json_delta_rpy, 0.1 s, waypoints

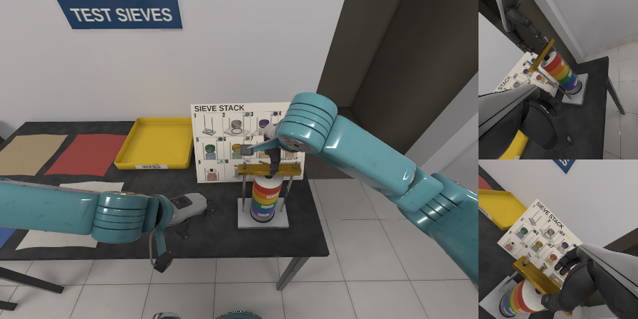R 459 -80 1068, 0 0 -100, 100 2 0, 51, tips 15 14 124, 21 80 125, 4 80 125. L 338 105 962, 0 0 -100, -78 63 0, 48, tips 15 -15 125, 21 -79 125, 4 -78 125. Base. Head 0 48. Camera 120 0 1447, 67 0 -74, 0 -100 0

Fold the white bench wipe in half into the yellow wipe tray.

{"right": {"position": {"x": 0.0, "y": 0.0, "z": 15.0}, "rotation": {"roll": -0.5, "pitch": 0.5, "yaw": 0.1}, "grip": 0.53, "thumb": {"thumb_x": 0.1, "thumb_y": 0.3, "thumb_z": -0.1}, "index": {"index_x": 0.0, "index_y": 1.0, "index_z": 0.0}, "middle": {"middle_x": 0.1, "middle_y": 0.3, "middle_z": -0.1}}, "left": {"position": {"x": 0.2, "y": 0.5, "z": -0.1}, "rotation": {"roll": 0.0, "pitch": 0.1, "yaw": 0.4}, "thumb": {"thumb_x": 0.1, "thumb_y": 0.4, "thumb_z": 0.0}, "index": {"index_x": 0.0, "index_y": -0.7, "index_z": -0.3}, "middle": {"middle_x": 0.0, "middle_y": -0.1, "middle_z": 0.0}}, "base": {"forward": 0.6, "left": 0.3, "turn_left": 0.0}, "head": {"pan": -0.4, "tilt": -0.1}}
